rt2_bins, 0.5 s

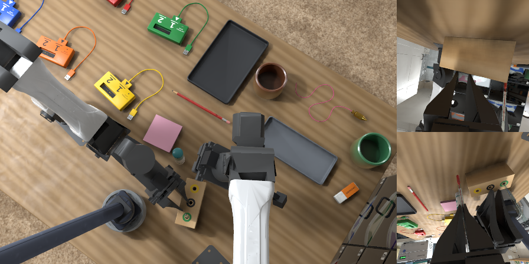R 213 -109 127, -23 40 -89, -90 -43 4, 6. L 111 -89 66, 5 -91 -41, 100 6 -1, 20. Camera 107 -165 1002, 16 18 -97, 71 -70 -1

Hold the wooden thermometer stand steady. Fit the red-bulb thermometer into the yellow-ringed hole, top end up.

0 99 137 147 191 154 141 247 128 128 128 128 128 128 188
